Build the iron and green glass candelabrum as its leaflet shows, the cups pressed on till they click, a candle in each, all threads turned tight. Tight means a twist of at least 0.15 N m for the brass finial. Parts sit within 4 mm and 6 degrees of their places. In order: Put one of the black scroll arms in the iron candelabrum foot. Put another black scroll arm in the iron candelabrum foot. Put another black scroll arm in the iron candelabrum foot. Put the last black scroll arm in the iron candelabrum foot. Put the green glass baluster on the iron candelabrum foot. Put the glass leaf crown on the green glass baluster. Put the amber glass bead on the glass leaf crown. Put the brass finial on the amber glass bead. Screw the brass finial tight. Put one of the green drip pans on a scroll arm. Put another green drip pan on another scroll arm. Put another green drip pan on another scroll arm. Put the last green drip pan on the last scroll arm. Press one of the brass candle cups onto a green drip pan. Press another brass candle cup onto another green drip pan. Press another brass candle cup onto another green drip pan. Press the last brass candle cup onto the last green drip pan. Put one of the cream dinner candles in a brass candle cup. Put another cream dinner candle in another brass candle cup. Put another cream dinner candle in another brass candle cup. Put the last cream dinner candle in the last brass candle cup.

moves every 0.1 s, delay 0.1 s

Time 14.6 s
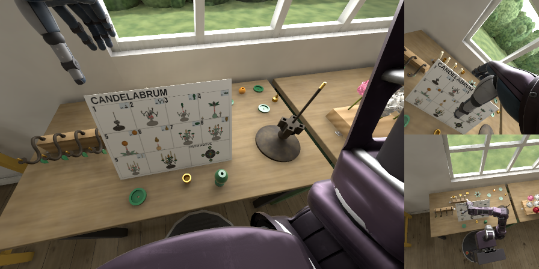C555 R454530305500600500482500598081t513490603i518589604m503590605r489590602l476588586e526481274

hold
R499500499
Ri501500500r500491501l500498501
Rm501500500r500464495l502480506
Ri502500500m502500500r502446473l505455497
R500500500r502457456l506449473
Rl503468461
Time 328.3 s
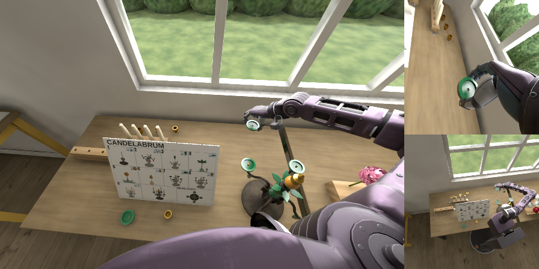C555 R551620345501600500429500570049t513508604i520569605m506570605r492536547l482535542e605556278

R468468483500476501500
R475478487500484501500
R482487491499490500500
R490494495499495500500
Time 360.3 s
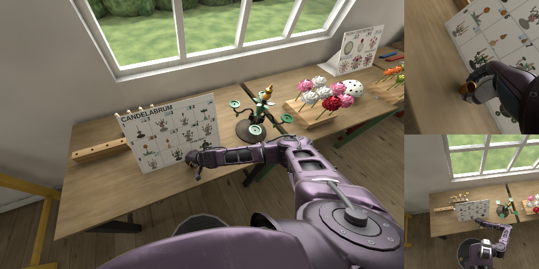C555 R486666319500600500423500564024t512520605i520556606m506558606r492534556l482533550e566596298

Rt501512497i499495499m500494498r500500497
Rl501500498
R499499499i499495499r500500498l501501498
Rm500493498r500500498
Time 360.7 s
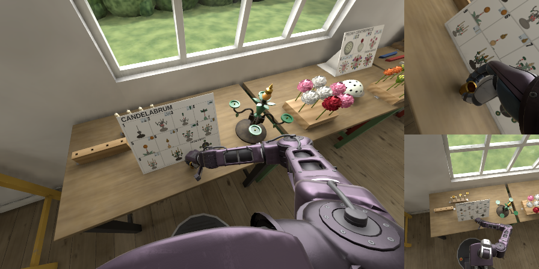C555 R487666319500600500423500564023t513521604i520556605m505557605r492534553l482533548e566596298

Rr500500498l500500498
hold
R500498500m499494498r499500498l500500498
R502490501501499500500
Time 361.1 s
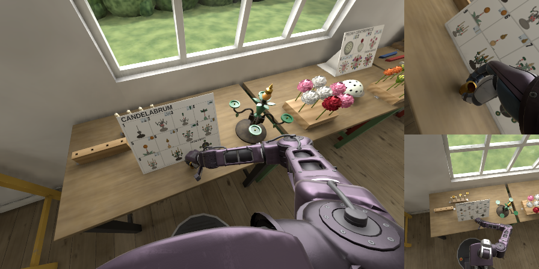C555 R486666319500600500423500564023t513521604i520556605m506557605r492534551l482534545e566596298

R506480502501498500500r500500498l500500498e510484507
R519468507500494500500
R534460512500491500500
R546454517500486500500t500511498r500501499l500501499
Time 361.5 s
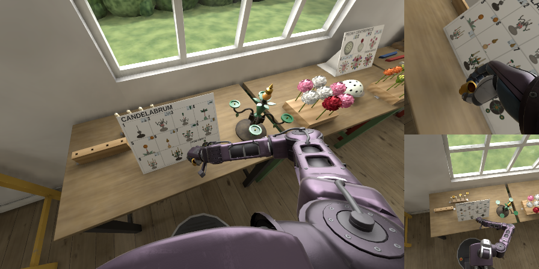C555 R490659320500600500421499561023t513521604i520556605m505557605r492534549l482534544e571590300

R551454518499483500500
R547459517499483499500
R541464515499484499500
R538467514499484499500t500511497r499501499
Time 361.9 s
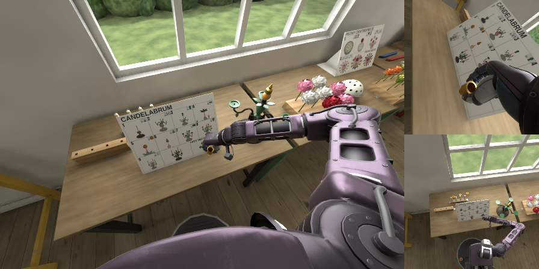C555 R509641327500600500409500542023t512521605i520556605m505557605r492535548l482535543e585568300

R539468516500485500500e520471485
R540468516500485500500e524490477
R543468515499483500500e523498476
R548465517499480500500e518496479
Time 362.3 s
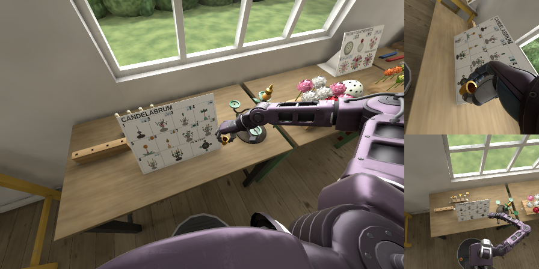C555 R525630333501600500403500523023t512521604i520556605m505557606r491536547l482535543e593556295

R553462520500480501500e513493485
R555464521500481500500
R552472519500484500500
R546481517499488499500
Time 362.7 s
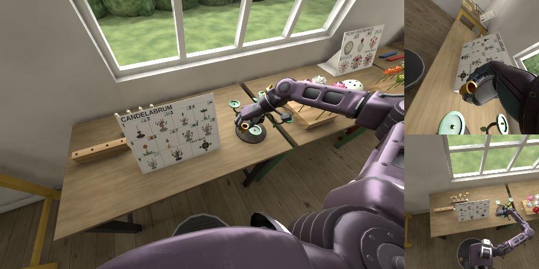C555 R545616340500600500400500498023t512521604i520556605m505557606r491536547l482535543e598553289

R537492513499492499500
R524503509500495499500e496500505
R512509505500497499500e495501507
hold
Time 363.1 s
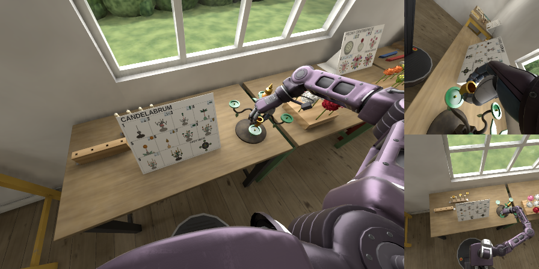C555 R557615345499600500401499487023t512521604i520556605m505557606r491536547l482535543e597553289

hold
hold
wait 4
R500500499
R500502498
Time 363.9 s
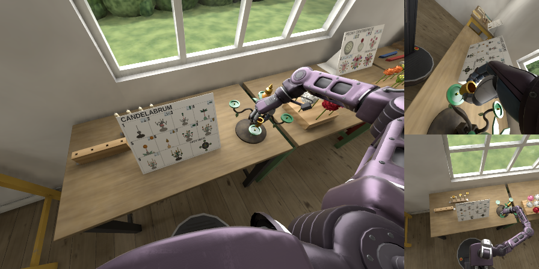C555 R558616345500600500401500487023t512521604i520556605m505557606r491536547l482535543e597553290

R499504498501500499500
R499506498502500499500
R499506498502500499500
R499506498502500499500
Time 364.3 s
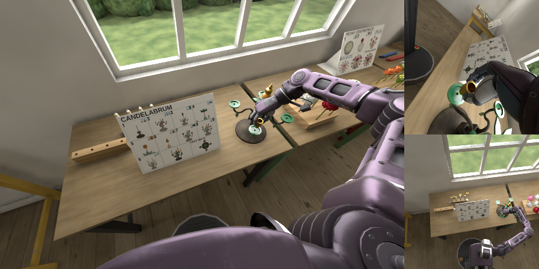C555 R558617345501600501401501487023t512521604i520556605m505557606r491536547l482535543e597554290

R498505498502500499500
R499505498502500499500
R499505498
R499505499
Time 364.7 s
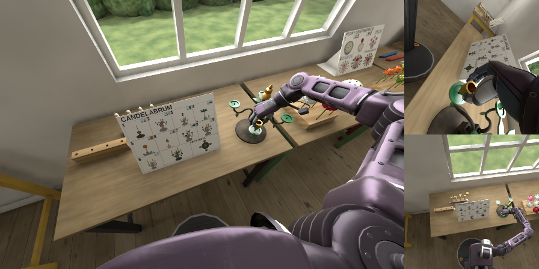C555 R558620345502600503401502486023t512521604i520556605m505557606r491536547l482535543e597554290

R499505499
R499505500
R499506499
R499506499
